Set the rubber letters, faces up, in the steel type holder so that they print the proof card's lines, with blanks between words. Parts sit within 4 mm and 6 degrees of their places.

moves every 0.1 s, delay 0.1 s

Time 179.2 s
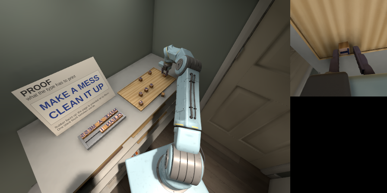C549 R547656447500600500426500568034e554584368 E482549

R499504501
hold
hold
R500500500500500500466
hold
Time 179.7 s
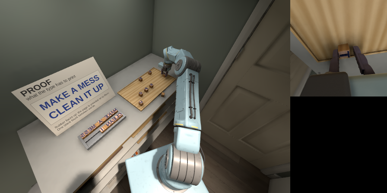C549 R547658447500600500426500568034e554586369 E482549

hold
hold
hold
hold
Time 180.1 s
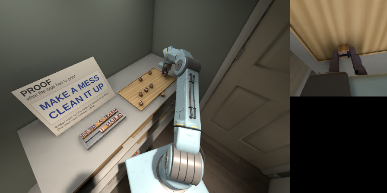C549 R547658447500600500426500568025e554586369 E482549

hold
hold
R500491500
R499482500
R497478497
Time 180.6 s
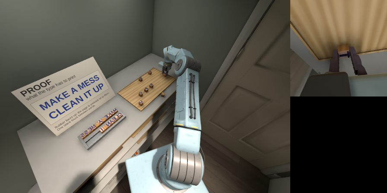C549 R547654447500600500426500568025e554584368 E482549

R493479492
R485483482
R476487471e502466482
R469491462e500462478
